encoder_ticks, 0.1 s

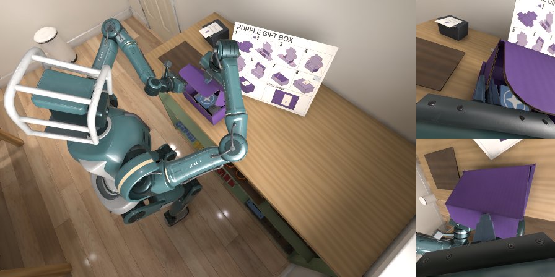R joints 103 27 -71 80 -61 97 52, 463 -45 1048, -13 45 -88, 16 -87 -46, 0. L joints 115 31 -110 135 -139 90 114, 464 96 946, 88 4 -47, 6 -100 4, 5. Torso joints 254. Base. Camera 145 -550 1698, 21 41 -89, 77 -63 -11
3216,2352,1241,2955,1349,3149,2638,0,3359,2400,796,3583,469,3069,3350,5,254,0,0,2048

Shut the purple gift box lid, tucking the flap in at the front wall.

3211,2355,1240,2960,1348,3146,2638,0,3356,2398,799,3576,485,3066,3340,26,253,0,0,2048
